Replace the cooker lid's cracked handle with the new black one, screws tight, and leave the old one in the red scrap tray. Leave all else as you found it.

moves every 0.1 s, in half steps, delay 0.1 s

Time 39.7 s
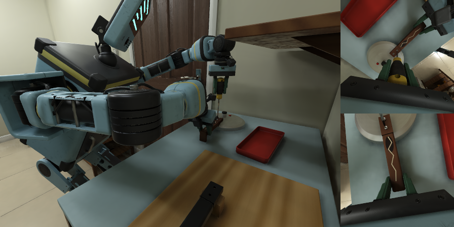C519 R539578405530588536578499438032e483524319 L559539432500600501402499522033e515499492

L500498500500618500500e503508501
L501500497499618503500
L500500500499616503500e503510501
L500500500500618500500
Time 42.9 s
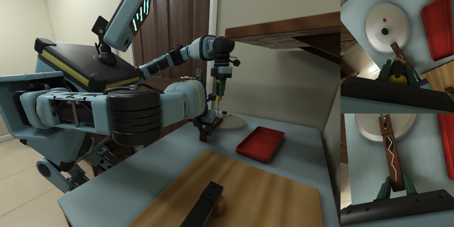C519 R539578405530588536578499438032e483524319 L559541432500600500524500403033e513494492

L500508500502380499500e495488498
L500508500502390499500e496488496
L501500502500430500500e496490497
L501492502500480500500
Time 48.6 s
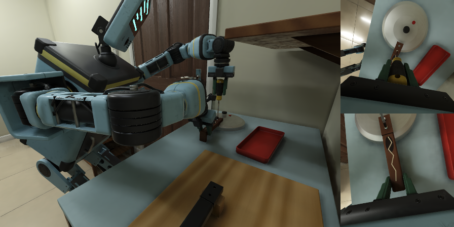C519 R539578405530588536578499438032e483524319 L559540432500600500588500453033e512491492

L500494500501592502500
L499500498500614500500e508514498
L500500500498616501500
L500498500501616502500e504512500
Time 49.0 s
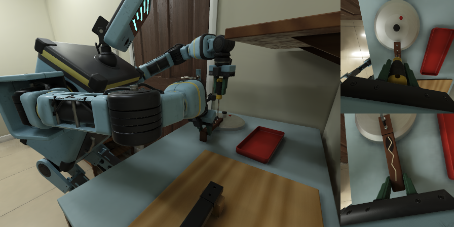C519 R539578405530588536578499438032e483524319 L559539432500600500550500414033e513493492

L500500500501616502500
L500500500500618500500e504510500
L501500502499618503500
L500498500499618503500e504512500
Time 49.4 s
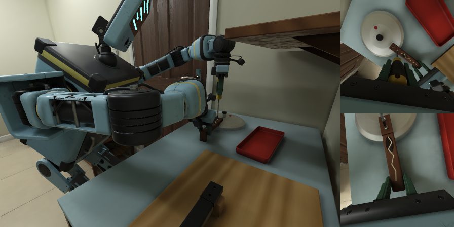C519 R539578405530588536578499438032e483524319 L559539432499600501465501406033e514496492

L500500500501616502500
L500500500500616500500e504512503
L500500500498618501500
L500500500498618501500e502508504
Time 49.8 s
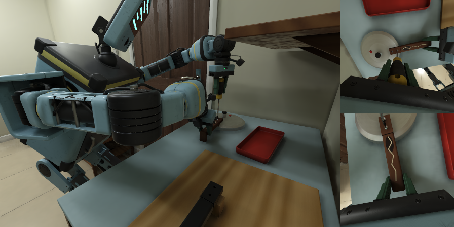C519 R539578405530588536578499438032e483524319 L559539432500600501406500467033e515499492

L500500500500618500500
L499500498500618500500
L499500498501616502500e504508496
L500498500501616502500
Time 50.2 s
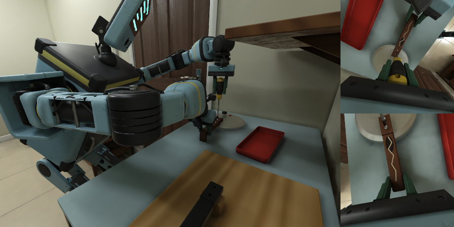C519 R539578405530588536578499438032e483524319 L559539432501600501415500553033e516502493

L500498500500618500500e500506504
L500502500498618501500
L500500500499618503500e504508498
L500500500501618502500
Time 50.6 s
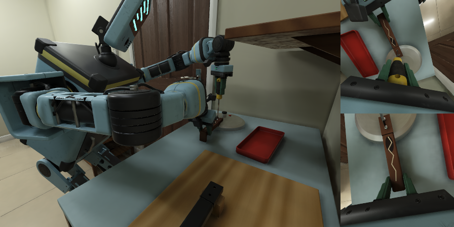C519 R539578405530588536578499438032e483524319 L559539432501600501487500599033e516503493

L500500500500610500500e501506502
L500510500500568500500
L500514500
L500512500500504500500
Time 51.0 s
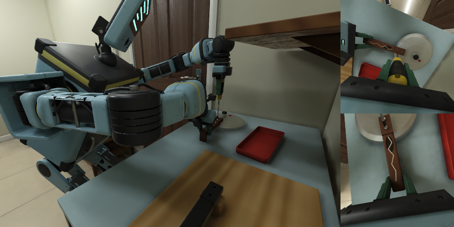C519 R539578405530588536578499438032e483524319 L559540432501600500557499582033e517505493

hold
hold
L501508502500450500500
L501508502500400500500e500496500
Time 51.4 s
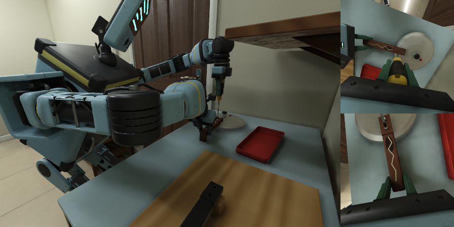C519 R539578405530588536578499438032e483524319 L559540432501600500558499581033e517505493

L500508500500382500500e498494501
L500508500502380499500e497492499
L500508500500380500500e499492498
L501508502500380500500e499492498
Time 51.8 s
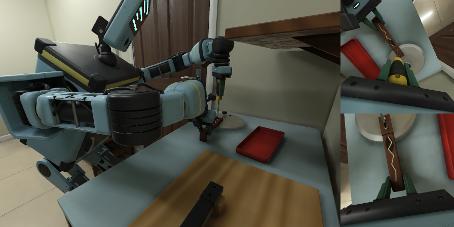C519 R539578405530588536578499438032e483524319 L559540432501600501482500598033e516504493

L500508500500380500500e497490499
L500508500500380500500e500492496
L500508500500380500500e499494498
L500508500500380500500e499494498
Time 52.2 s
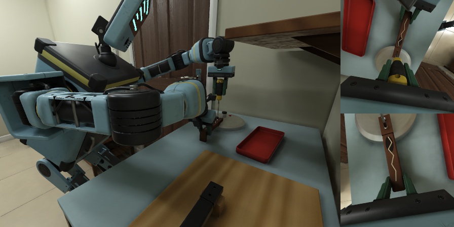C519 R539578405530588536578499438032e483524319 L559540432501600501413500549033e516501493

L500508500500380500500e497492499
L500508500500380500500e497492499
L500508500500380500500e497492499
L500508500500382500500e499494498
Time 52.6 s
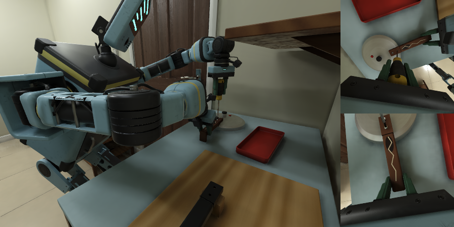C519 R539578405530588536578499438032e483524319 L559540432500600501407501463033e515499493

L500508500500382500500e497490499
L500508500500380500500e496488500
L500508500500380500500e496488500
L500508500500380500500e498490496
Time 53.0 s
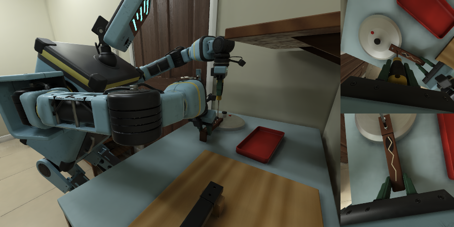C519 R539578405530588536578499438032e483524319 L559540432500600500469500405033e514497493

L500508500500380500500e496488497
L500508500500380500500e495486498
L501508502500380500500e496488497
L501508502500388500500e495486498
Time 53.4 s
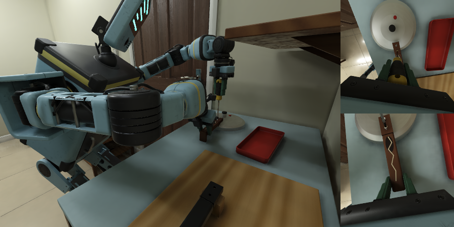C519 R539578405530588536578499438032e483524319 L559540432500600500554500416033e513493492

L500500500500428500500e496490497
L500492500502482499500
L500490500501544502500
L500494500501592502500e505510497
